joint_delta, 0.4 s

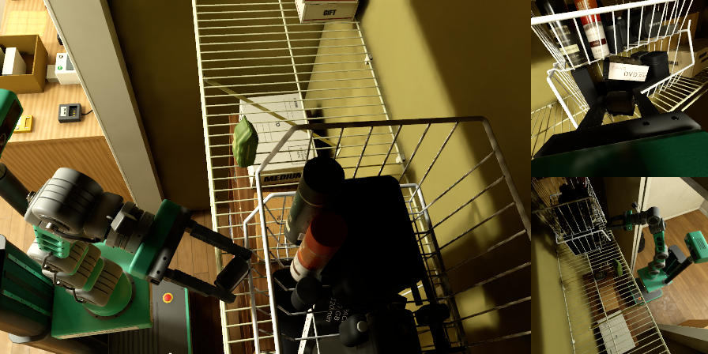R joints 27 -6 2 32 0 77 -1, 418 -183 1763, 86 -44 -26, -45 -89 0, 58. Torso joints 583. Camera 385 -350 2413, 14 44 -89, 99 -14 8

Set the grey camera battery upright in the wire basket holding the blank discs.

R481569512453553441453490
